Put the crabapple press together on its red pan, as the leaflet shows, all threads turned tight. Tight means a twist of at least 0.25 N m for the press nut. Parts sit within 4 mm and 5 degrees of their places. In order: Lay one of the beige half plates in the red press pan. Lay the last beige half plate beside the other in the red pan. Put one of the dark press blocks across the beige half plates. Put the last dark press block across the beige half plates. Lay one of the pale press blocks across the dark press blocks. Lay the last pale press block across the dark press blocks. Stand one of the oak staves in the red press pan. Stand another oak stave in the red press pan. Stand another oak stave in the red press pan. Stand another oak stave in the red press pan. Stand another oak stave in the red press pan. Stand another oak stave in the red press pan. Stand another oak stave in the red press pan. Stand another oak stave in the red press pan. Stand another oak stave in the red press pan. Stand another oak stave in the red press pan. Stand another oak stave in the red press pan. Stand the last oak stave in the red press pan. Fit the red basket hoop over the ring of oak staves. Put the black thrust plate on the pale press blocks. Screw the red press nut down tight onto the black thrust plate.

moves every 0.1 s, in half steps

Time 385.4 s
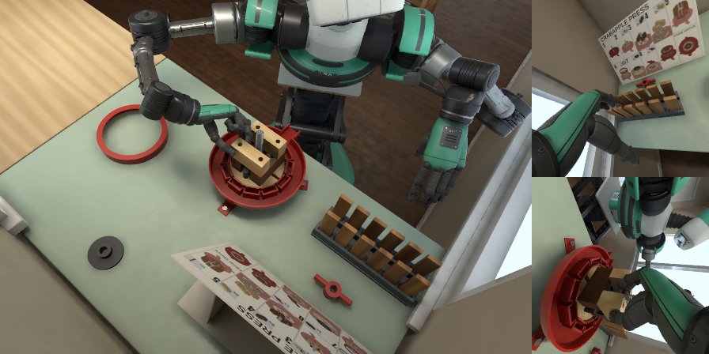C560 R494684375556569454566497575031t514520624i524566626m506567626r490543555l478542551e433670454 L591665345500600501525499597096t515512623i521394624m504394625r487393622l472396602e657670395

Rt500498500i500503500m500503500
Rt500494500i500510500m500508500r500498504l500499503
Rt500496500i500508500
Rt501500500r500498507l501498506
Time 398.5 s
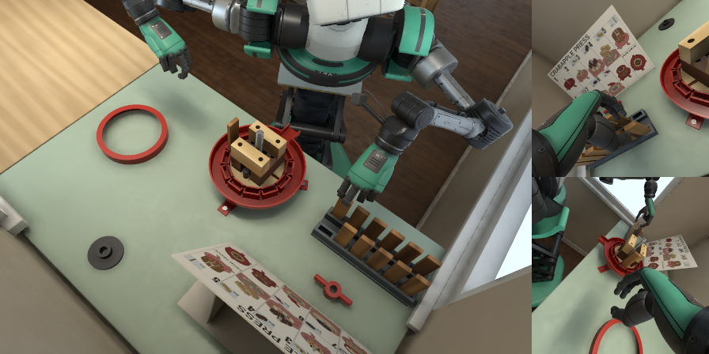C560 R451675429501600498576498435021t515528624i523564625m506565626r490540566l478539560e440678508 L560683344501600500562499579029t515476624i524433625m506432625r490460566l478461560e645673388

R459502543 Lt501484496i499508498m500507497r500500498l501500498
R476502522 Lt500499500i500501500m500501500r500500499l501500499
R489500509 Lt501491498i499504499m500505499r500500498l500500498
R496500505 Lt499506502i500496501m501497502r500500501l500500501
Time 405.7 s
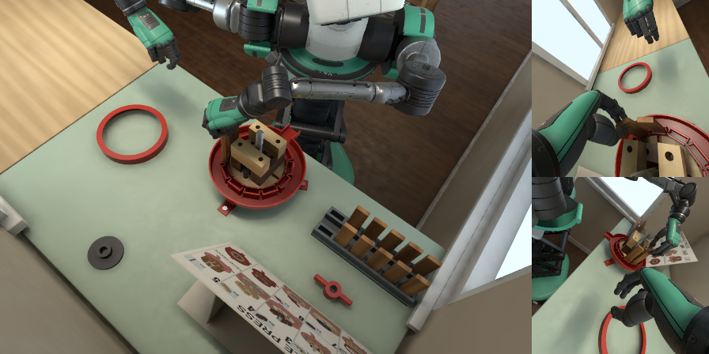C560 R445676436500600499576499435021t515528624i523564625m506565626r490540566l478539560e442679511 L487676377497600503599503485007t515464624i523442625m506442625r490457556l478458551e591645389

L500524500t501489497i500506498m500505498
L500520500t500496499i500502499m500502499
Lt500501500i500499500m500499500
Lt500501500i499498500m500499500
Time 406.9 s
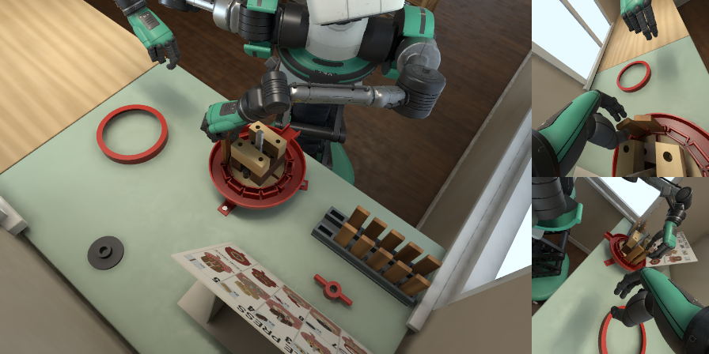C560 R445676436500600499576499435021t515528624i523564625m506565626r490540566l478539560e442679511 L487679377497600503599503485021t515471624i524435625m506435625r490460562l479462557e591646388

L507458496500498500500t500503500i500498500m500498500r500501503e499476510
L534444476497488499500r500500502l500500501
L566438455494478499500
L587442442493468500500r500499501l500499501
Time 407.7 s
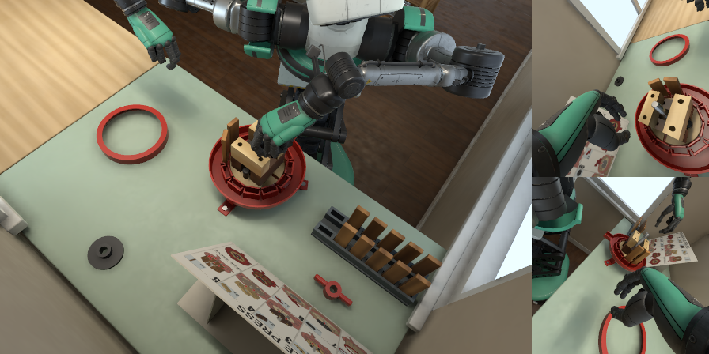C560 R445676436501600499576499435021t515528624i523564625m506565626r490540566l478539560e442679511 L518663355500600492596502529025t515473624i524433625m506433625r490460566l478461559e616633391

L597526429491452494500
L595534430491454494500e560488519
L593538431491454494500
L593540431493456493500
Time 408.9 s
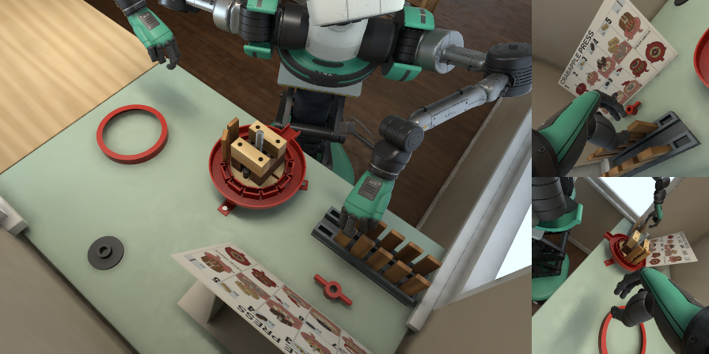C560 R445676436500600499576499435021t515528624i523564625m506565626r490540566l478539560e442679511 L560683324516598487562500579025t515473624i524433625m506433625r490460566l478461559e639635395

hold
hold
L501524502499502498500
L502544503
L501544502500502500500
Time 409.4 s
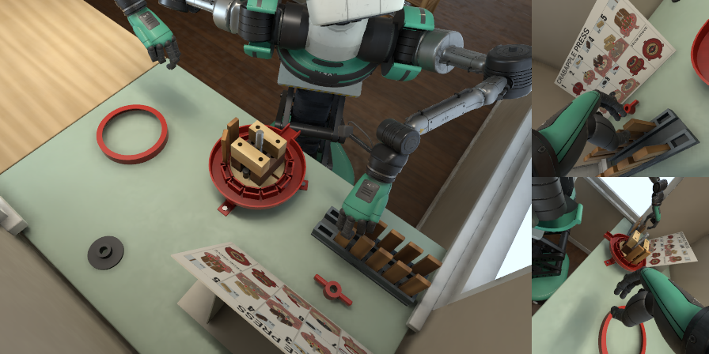C560 R445676436500600499576499435021t515528624i523564625m506565626r490540566l478539560e442679511 L560688325516598487563500578025t515473624i524433625m506433625r490460566l478461559e640636395

L500532500t500497500i500502500m500503500
L500518500t500495500i500505500m500505500
Lm500505500
Lt500496500i500505500m500505500
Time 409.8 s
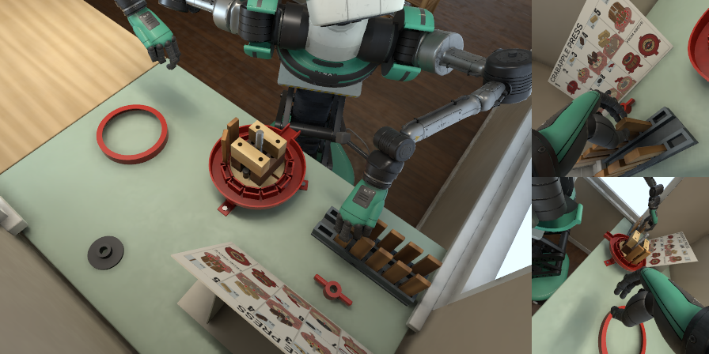C560 R445676436500600499576499435021t515528624i523564625m506565626r490540566l478539560e442679511 L560692325516598486563500578018t515470624i524437625m506437625r490460566l478461559e640638394

Lt500496500i500505500m500505500
Lt500496500i500505500m500505500
Lt500496500i500505500m500505500
Lt500497499i500501499m500501499
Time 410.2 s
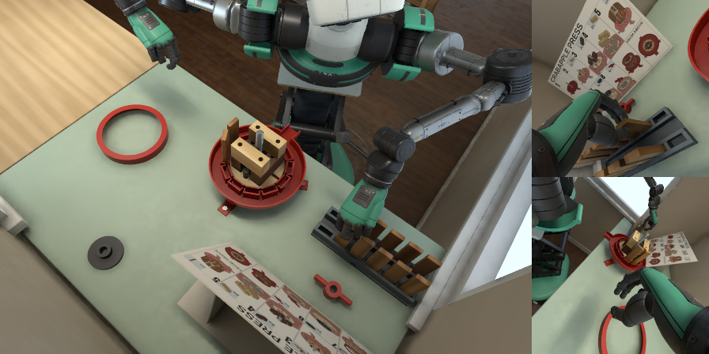C560 R445676436500600499576499435021t515528624i523564625m506565626r490540566l478539560e442679511 L560692325516598486563500578010t515467625i524442626m506443626r490460566l478461559e640638394

Lt501491497i499503498m500503498r500500499l501500499
Lt502485495i498505498m499506497r500500497l501500497
L500496500t502484495i498507498m499507497
L501480502i499508497m499508496r500500497l501500497
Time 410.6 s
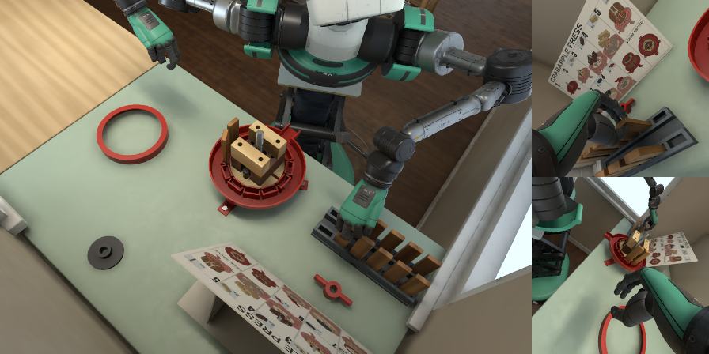C560 R445676436500600499576499435021t515528624i523564625m506565626r490540566l478539560e442679511 L560692325516598487563500578008t515465624i523442625m506443625r490460563l479461557e640638394

L499460506500502500500r500500497e499482510
L491436523500508500500l500500498
L480422546499516498500t501485495r499500497l500500498
L469426574499530498500
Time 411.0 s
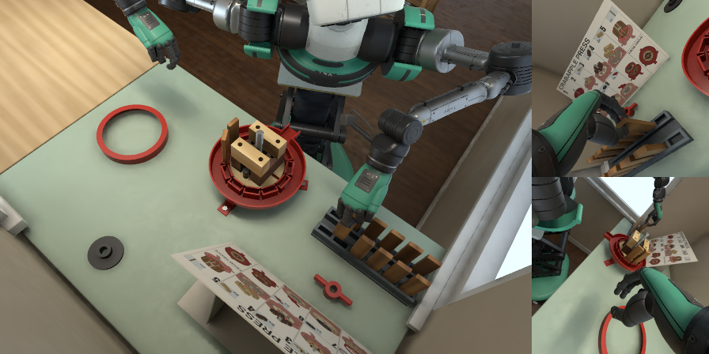C560 R445676436500600499576499435021t515528624i523564625m506565626r490540566l478539560e442679511 L558680330515598485568501573007t515465624i524443625m506443625r490460560l479461554e641634397

L460438594502544499500i498507498m500507497r500499497l500499498e515486516
L457444601502554499500e514490515
L457444601502560499500e510496508
L458448598502564499500i499508497r500499499l500499499e503502501
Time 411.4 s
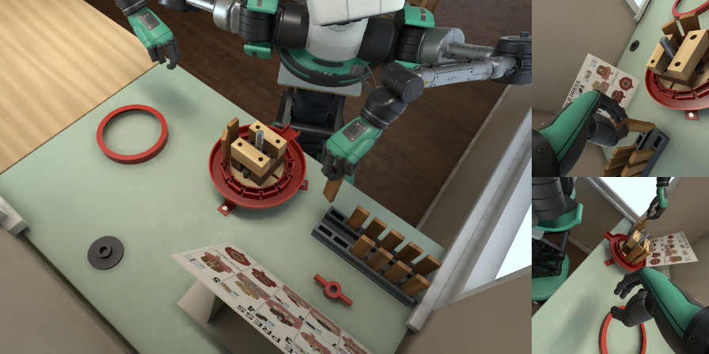C560 R445676436501600499576499435021t515528624i523564625m506565626r490540566l478539560e442679511 L549667350510598480590500543007t515465624i523442625m506443625r490459557l479460552e643632400

L457448596503564501500
L459450595503564501500
L458450591502566499500r499499499l500499499
L455452586502566499500e458498482
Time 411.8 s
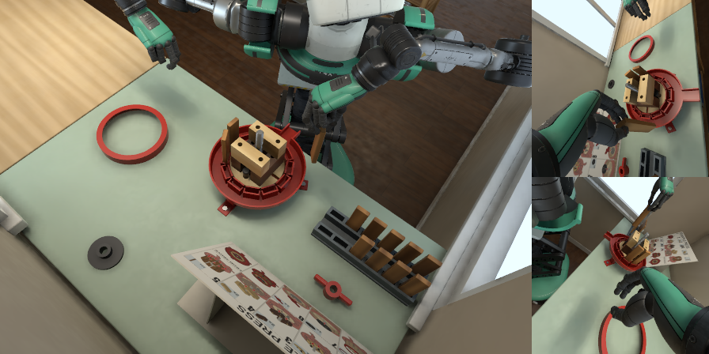C560 R445676436500600499576499435021t515528624i523564625m506565626r490540566l478539560e442679511 L539655370500598478600500496007t515465624i524443625m506443625r490458557l478459551e640632397

L447456584503566501500e445494481
L437460580503566501500e427494478
L425468572502564499500
L408482556502564499500
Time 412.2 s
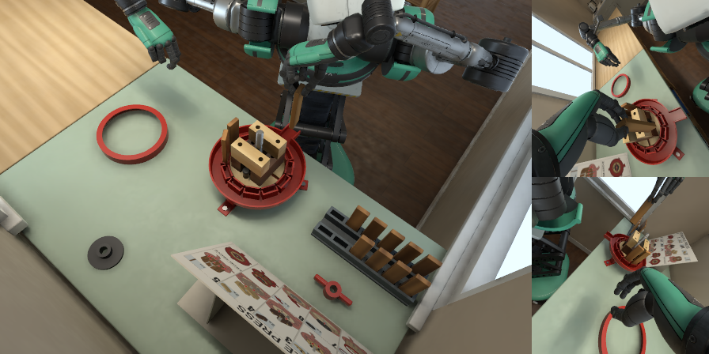C560 R445676436500600499576499435021t515528624i523564625m506565626r490540566l478539560e442679511 L525647388490598481586499450007t515465624i524443625m506443625r490458556l478458551e625631393

L397498540503564501500e365510486
L400532526503560501500
L416566518500556500500
L449588509500550500500
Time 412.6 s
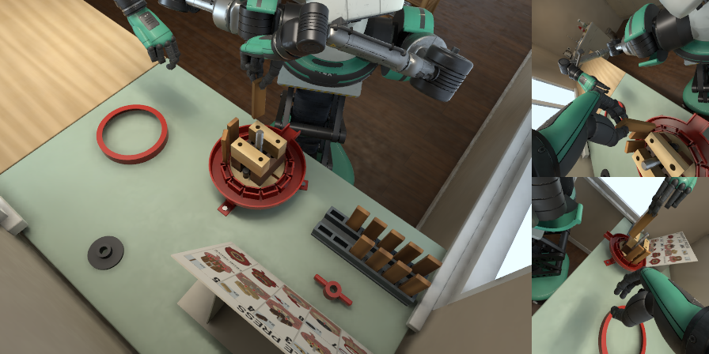C560 R444676436500600499576499435021t515528624i523564625m506565626r490540566l478539560e442679511 L504653394483598489555500417007t515465624i524443625m506443625r490458556l478458551e597637391

L478596502501542502500e469554484
L496576500501526502500
L501546502498512501500
L503522501
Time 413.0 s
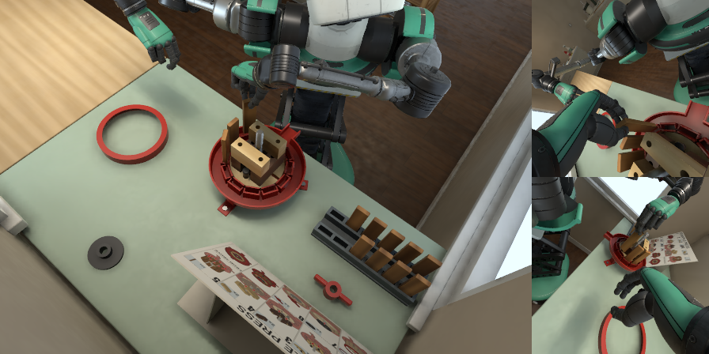C560 R445676436500600499576499435021t515528624i523564625m506565626r490540566l478539560e442679511 L501669395481598493536500407007t515465624i524443625m506443625r490458556l478458551e593646388

L500508500500502500500
L500502500
hold
hold
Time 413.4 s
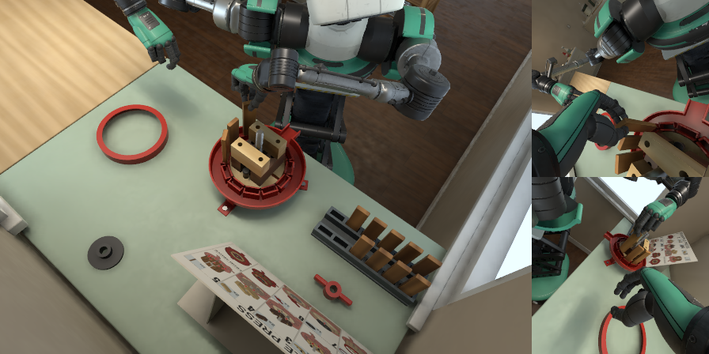C560 R445676436500600499576499435021t515528624i523564625m506565626r490540566l478539560e442679511 L501671395481598493535500406007t515465624i524443625m506443625r490458556l478458551e593646388

hold
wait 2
L497508495501496502500
L494516490499494503500
L496516493
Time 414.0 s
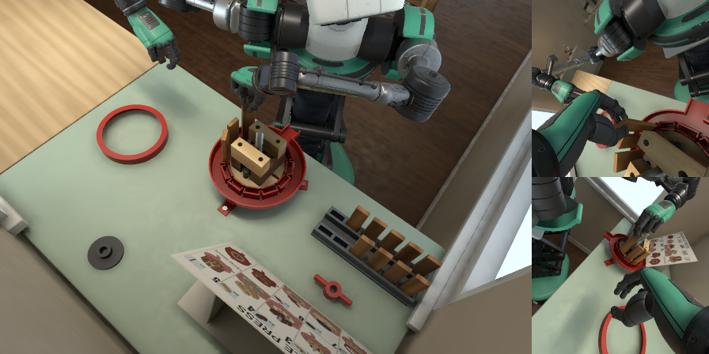C560 R445676436500600499576499435021t515528624i523564625m506565626r490540566l478539560e442679511 L500673394480598492537500407007t515465624i524443625m506443625r490458556l478458551e593647387

L499512498500498500500
L500516500
L500518500
L500512500
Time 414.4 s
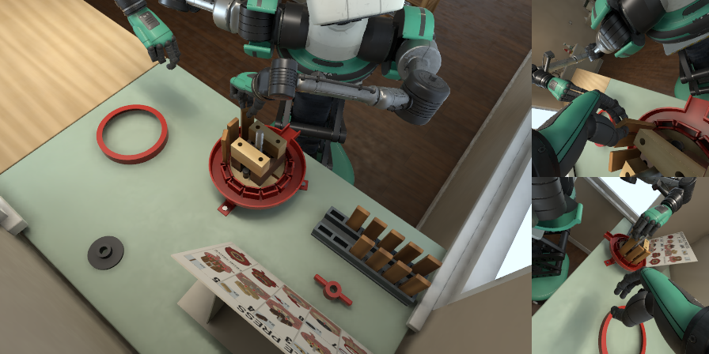C560 R445676436500600499576499435021t515528624i523564625m506565626r490540566l478539560e442679511 L500676394480598492538500408007t515465624i524443625m506443625r490458556l478458551e594649386

hold
hold
L501498502
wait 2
L500514500
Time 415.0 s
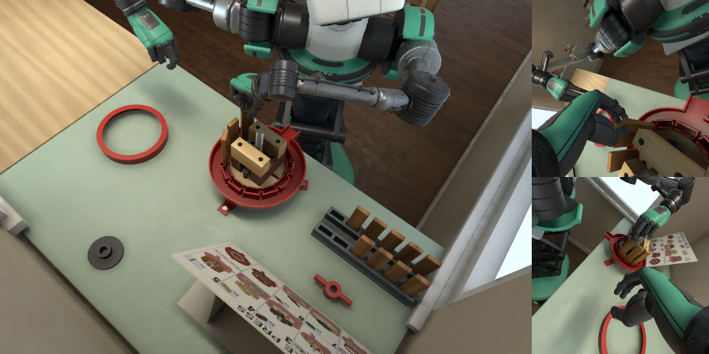C560 R445676436500600499576499435021t515528624i523564625m506565626r490540566l478539560e442679511 L500677394480598492538500408007t515465624i524443625m506443625r490458556l478458551e594650386

L500526500t501488496i499505498m499506497e508504497
L500518500t500496499i500502499m500502499e506502498
L501504502t500501500i500499500m500499500
Lt500501500i500499500m500499500
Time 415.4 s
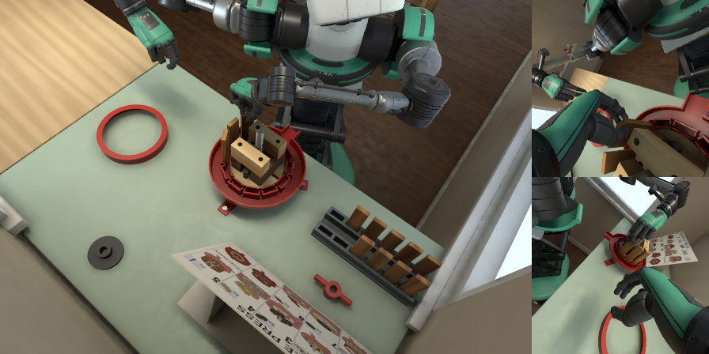C560 R445676436500600499576499435021t515528624i523564625m506565626r490540566l478539560e442679511 L500681394480598492538500407010t515466624i524442625m506442625r490458556l478458551e595650386

Lt500502500i500498500m500498500
Lt500502500i500498500m500498500
Lt500505500i500495500m500494500r500501501l500501501
Lt500503500m500495500r500503503
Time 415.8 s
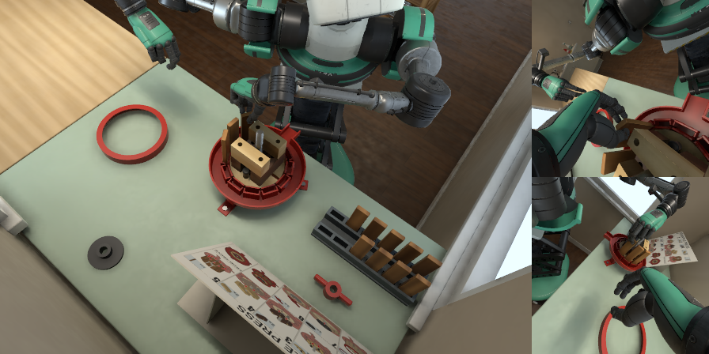C560 R445676436500600499576499435021t515528624i523564625m506565626r490540566l478539560e442679511 L500681394480598492538500408018t514470624i524438625m506437625r490458557l478459551e595650386

Lr500501506l501502505
Li499498500r500501505l501501504
L500496500l501501506
L500480500r500500502
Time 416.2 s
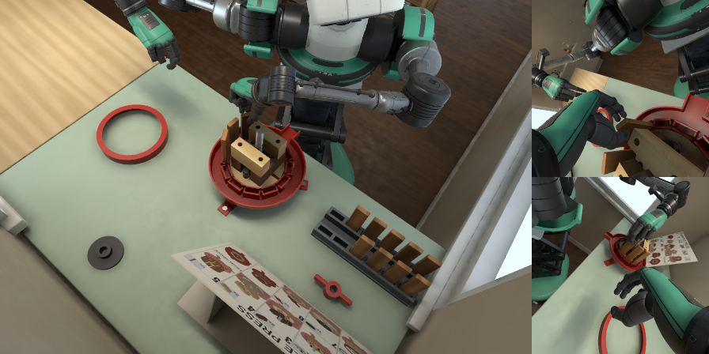C560 R445676436500600499576499435021t515528624i523564625m506565626r490540566l478539560e442679511 L500680394480598492538500408021t514471624i523435625m506435625r490460562l479461557e595650386

L507462496500496500500t501502500i500498500m500498500r500500502l500501503
L532452475502478499500r500500502
L559452451502460496500r500500502e572470494
L572460438502446496500t500501500r500500502e592470499
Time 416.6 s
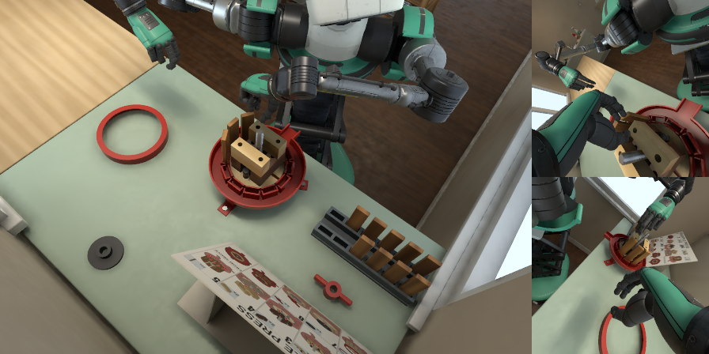C560 R445676436501600499576499435021t515528624i523564625m506565626r490540566l478539560e442679511 L508670386484598489556500417025t515473624i524433625m506433625r490460565l478461559e602646386

L573468437504438495500e589474502
L569480441506436494500e589478510
L564492445504438495500e585482514
L563502446505438497500e580486518
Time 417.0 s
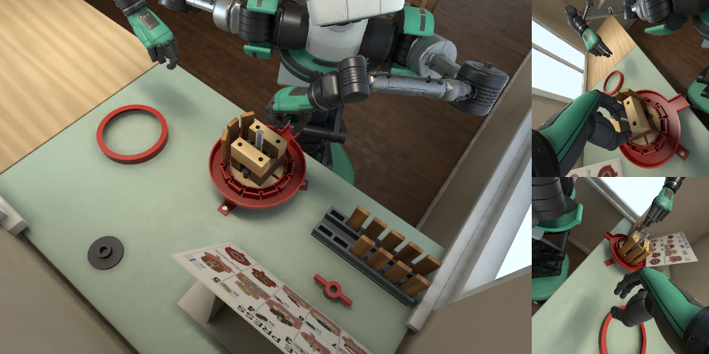C560 R445676436501600499576499435021t515528624i523564625m506565626r490540566l478539560e442679511 L524667373493599487588501453025t515473624i524433625m506433625r490460566l478461559e622641387

L560506445505436497500
L559510448505436497500
L558512449506438498500
L557516447507438500500e552488526
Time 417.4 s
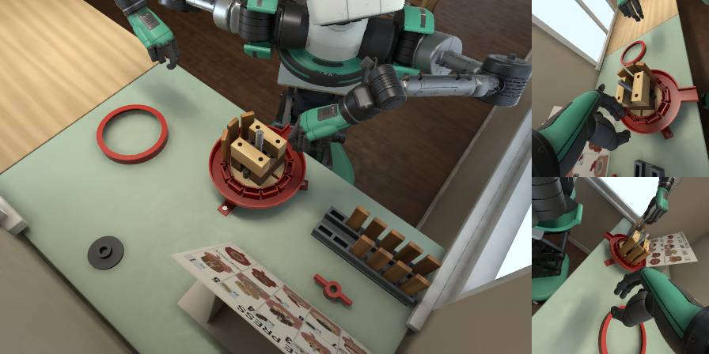C560 R445676436501600499576499435021t515528624i523564625m506565626r490540566l478539560e442679511 L537670362499600491600501499025t515473624i524433625m506433625r490460566l478461559e636639392

L558518446507436500500e547484529
L561518447506436501500
L563520446506438501500
L567522441506438501500
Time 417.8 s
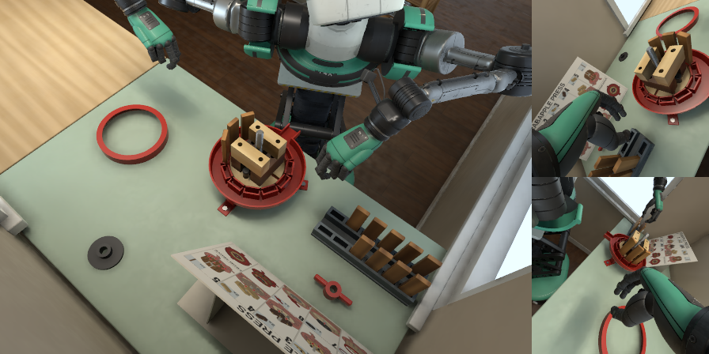C560 R445676436501600499576499435021t515528624i523564625m506565626r490540566l478539560e442679511 L551674350501600496589500545025t515473624i524433625m506433625r490460566l478461559e646637397

L571524436507438503500e531496523
L575524435505440504500e528496522
L572524438502448503500
L550524456501468502500
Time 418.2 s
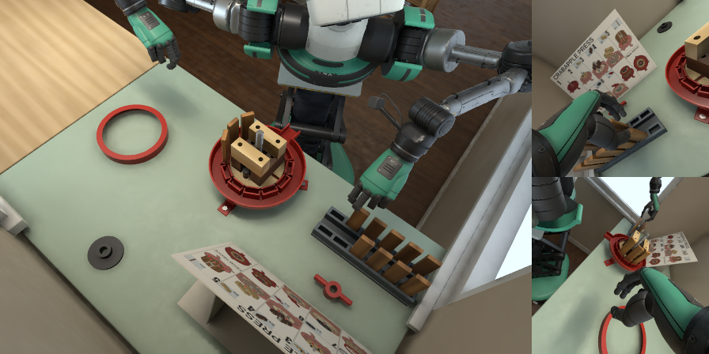C560 R445676436500600499576499435021t515528624i523564625m506565626r490540566l478539560e442679511 L567680337499600500564500577025t515473624i524433625m506433625r490460566l478461559e653638402

L525524479
L507518493499498498500
L502510499
hold
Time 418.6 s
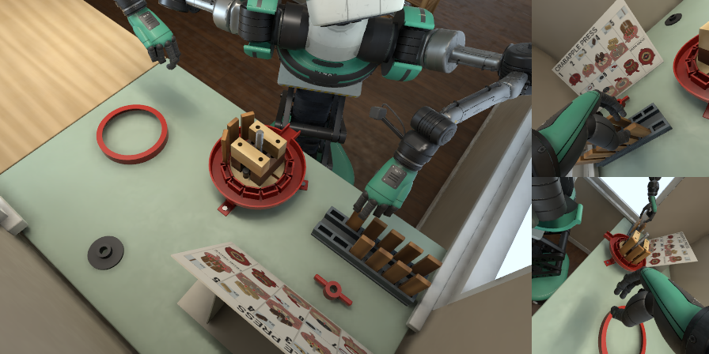C560 R445676436500600499576499435021t515528624i523564625m506565626r490540566l478539560e442679511 L568683335500600500562500578025t515473624i524433625m506433625r490460566l478461559e654639402

hold
hold
L502522499500502500500
L503544498500504500500
L506546498
